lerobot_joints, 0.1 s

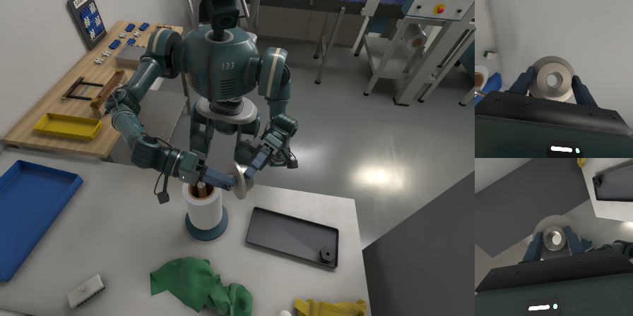R joints 87 1 -67 55 -53 52 51, 552 194 417, -4 96 -28, -24 -28 -93, 42. L joints 29 13 9 132 -146 76 103, 524 228 413, 94 -32 -8, 16 25 96, 72. Torso joints 429. Base. Camera 855 284 938, -59 -14 -80, -27 96 3
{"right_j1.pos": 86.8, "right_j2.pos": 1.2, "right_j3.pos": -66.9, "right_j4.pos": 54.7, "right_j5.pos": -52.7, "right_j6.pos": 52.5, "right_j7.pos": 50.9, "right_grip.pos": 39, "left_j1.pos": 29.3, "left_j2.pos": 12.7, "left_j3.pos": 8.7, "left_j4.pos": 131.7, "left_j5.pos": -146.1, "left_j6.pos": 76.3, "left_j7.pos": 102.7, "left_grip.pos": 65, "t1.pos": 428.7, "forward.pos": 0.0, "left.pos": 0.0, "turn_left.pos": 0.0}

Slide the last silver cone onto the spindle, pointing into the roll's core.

{"right_j1.pos": 86.7, "right_j2.pos": 1.3, "right_j3.pos": -66.8, "right_j4.pos": 54.9, "right_j5.pos": -52.7, "right_j6.pos": 52.3, "right_j7.pos": 50.7, "right_grip.pos": 30, "left_j1.pos": 29.3, "left_j2.pos": 12.6, "left_j3.pos": 8.7, "left_j4.pos": 131.9, "left_j5.pos": -146.2, "left_j6.pos": 76.5, "left_j7.pos": 103.0, "left_grip.pos": 57, "t1.pos": 428.8, "forward.pos": 0.0, "left.pos": 0.0, "turn_left.pos": 0.0}
